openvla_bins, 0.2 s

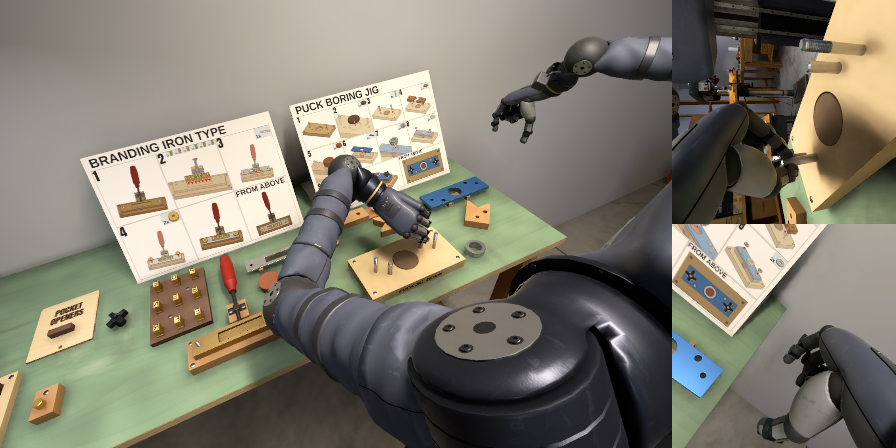R 451 -239 841, 9 74 66, -51 -54 67, 47, tips 15 5 124, 15 89 126, 6 44 74, -10 40 66, -22 39 60. L 191 24 719, 71 34 61, -40 -52 75, 0, tips 15 -38 124, 16 -57 125, 7 -45 63, -10 -43 56, -22 -42 51. Base. Camera 1454, -9 -74 -67

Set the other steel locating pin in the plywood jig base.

128 128 128 128 128 128 123 128 128 128 128 128 128 128 128 128 128 128 128 128 128 128 126 129 129 129 134 121 1 128 128 128 128 128 128 128 128 128 128 128 128 128 128 128 128 128 128
